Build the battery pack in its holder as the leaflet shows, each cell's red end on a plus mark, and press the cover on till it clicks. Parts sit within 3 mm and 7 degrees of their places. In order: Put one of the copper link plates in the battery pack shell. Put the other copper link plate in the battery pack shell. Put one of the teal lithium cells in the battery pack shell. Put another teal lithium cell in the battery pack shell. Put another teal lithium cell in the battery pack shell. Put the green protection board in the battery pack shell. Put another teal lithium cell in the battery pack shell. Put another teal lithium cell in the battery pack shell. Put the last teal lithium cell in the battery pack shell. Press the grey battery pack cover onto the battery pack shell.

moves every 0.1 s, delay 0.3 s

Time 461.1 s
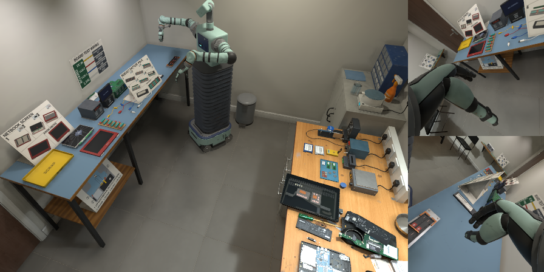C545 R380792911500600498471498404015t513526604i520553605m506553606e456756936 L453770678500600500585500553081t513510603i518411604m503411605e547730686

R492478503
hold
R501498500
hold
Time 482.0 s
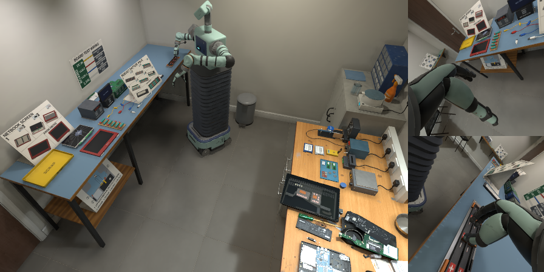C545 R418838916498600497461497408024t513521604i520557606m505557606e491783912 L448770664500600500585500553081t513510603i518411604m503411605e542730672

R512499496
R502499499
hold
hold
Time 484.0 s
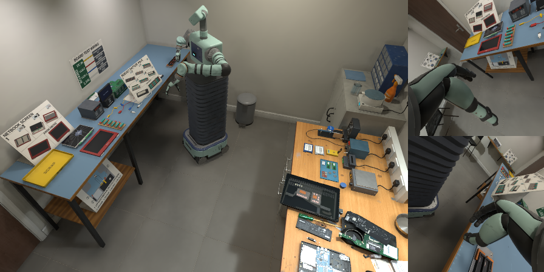C545 R425835880500600500467500406023t513521604i520557606m505557606e495778877 L439770633500600500585500553081t513510603i518411604m503411605e533730640

B551544500
B553545500
B555546501
B555547501
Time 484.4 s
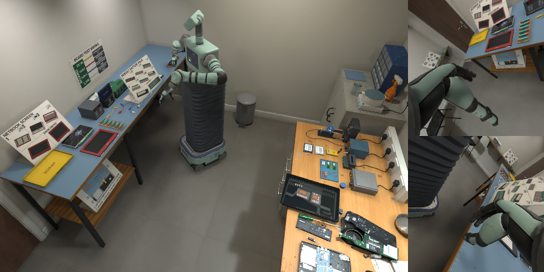C545 R416835850500600500467500406023t513521604i520557606m505557606e487778851 L430770603500600500585500553081t513510603i518411604m503411605e525730614

B555547500
B556547500
B555547500
B554547500
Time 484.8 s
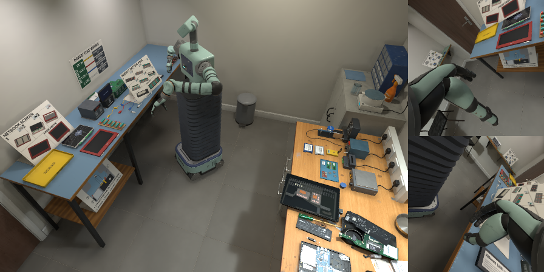C545 R406835820501600500467500406023t513521604i520557606m505557606e477778821 L420770573500600500585500553081t513510603i518411604m503411605e515730584

B553546500
B552544501
B550542501
B548541500
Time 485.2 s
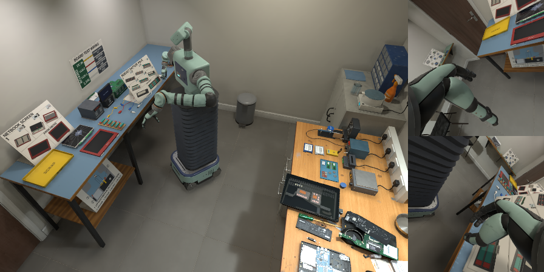C545 R396835789501600500467501406023t513521604i520557606m505557606e468778791 L411770542500600500585500553081t513510603i518411604m503411605e506730554

B545539500
B543536500
B540533500
B536531500
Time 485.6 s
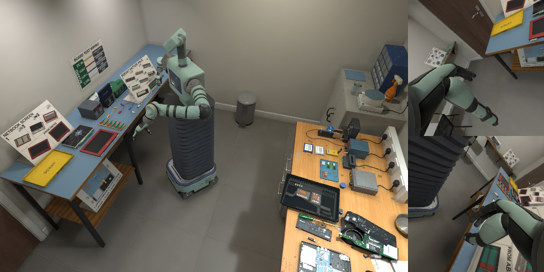C545 R387835761501600500467501406023t513521604i520557606m505557606e459778763 L402770514500600500585500553081t513510603i518411604m503411605e497730526

B532528500
B529525500
B525521500
B520517500
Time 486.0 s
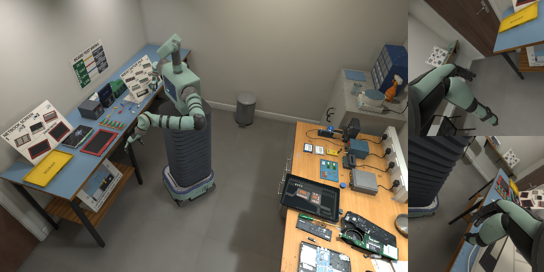C545 R381835742501600501467501406023t513521604i520557606m505557606e452778741 L396770495500600500585500553081t513510603i518411604m503411605e490730504

B516514501
B512510501
B507506500
hold
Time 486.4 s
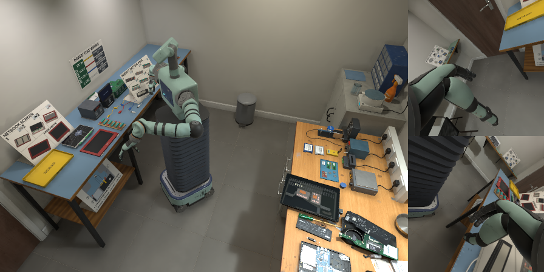C545 R377835727501600501467501406023t513521604i520557606m505557606e448778727 L392771480500600500585500553081t513510603i518411604m503411605e486730490

hold
hold
hold
hold
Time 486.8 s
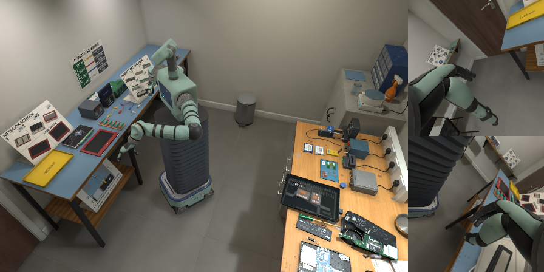C545 R376835724501600501467501406023t513521604i520557606m505557606e446778722 L391770476500600500585500553081t513510603i518411604m503411605e485730485

hold
R490499483500493500500
R480499466500485500500
R474500456500479500500
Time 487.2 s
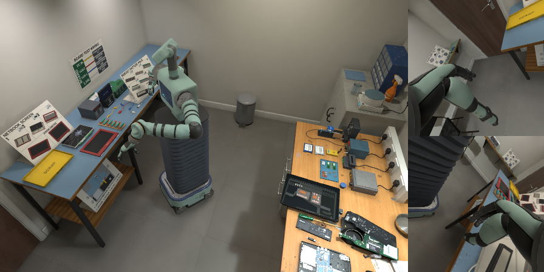C545 R376835725501600500467500406023t513521604i520557606m505557606e446778722 L391770478500600500585500553081t513510603i518411604m503411605e485730485

R470500450500476500500
R469500448500476500500e454512507
R469500447499476500500e448514503
R469499446499475500500e442512500
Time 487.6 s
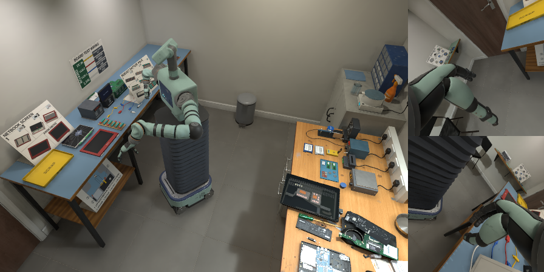C545 R367835709500600501491501400023t513521604i520557606m505557606e438780725 L391770477500600500585500553081t513510603i518411604m503411605e485730486

R469499447499476500500e438510495
R469499447499476500500e436509488
R469499447500475500500e434509481
R469499448500476501500e435508473
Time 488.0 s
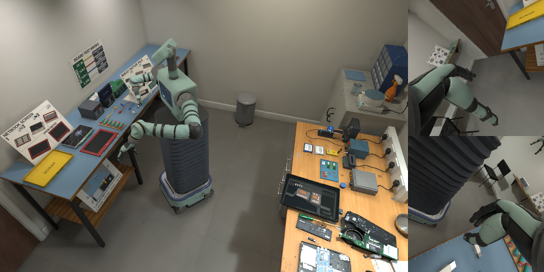C545 R355836688500600501524501403023t513521604i520557606m505557606e416785727 L391770477500600500585500553081t513510603i518411604m503411605e485730486

R470499448499476501500e438508466
R470499447499476500500e440506458
R470501447499476500500e444505451
R471502449499475501500e450503444
